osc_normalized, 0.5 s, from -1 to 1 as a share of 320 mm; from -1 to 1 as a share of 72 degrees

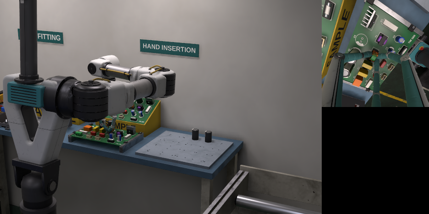R 583 82 858, -2 0 -100, -100 2 2, 7, tips 0 -16 197, 4 6 197, -3 6 197. Base. Camera -1133 -1052 1604, 85 43 -30, 46 -89 0

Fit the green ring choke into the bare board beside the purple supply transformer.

[0.000, 0.000, -0.029, 0.000, 0.000, 0.000, 0.69, 0.000, 0.000, 0.000, 0.000, 0.000, 0.000, 0.000, 0.000, 0.000, 0.000, 0.000, 0.000]
